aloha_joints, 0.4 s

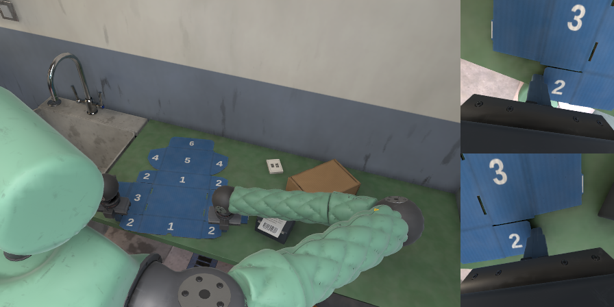R joints 75 44 -112 118 54 -65 72, 599 -147 15, 14 2 -99, 22 -98 1, 0. L joints 79 54 -122 126 49 -63 94, 528 240 15, 13 3 -99, 15 -99 -1, 0. Torso joints 864. Base. Camera -113 -320 1111, 70 16 -70, 27 -96 4
[1.382, 0.944, -2.129, 2.201, 0.857, -1.105, 1.647, 0.00, 1.305, 0.769, -1.959, 2.056, 0.951, -1.136, 1.259, 0.00, 0.864, 0.000, 0.000, 0.000]

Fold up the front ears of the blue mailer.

[1.314, 0.953, -2.114, 2.301, 0.463, -1.240, 1.864, 0.00, 1.249, 0.816, -1.947, 2.168, 0.556, -1.138, 1.467, 0.00, 0.865, 0.000, 0.000, 0.000]
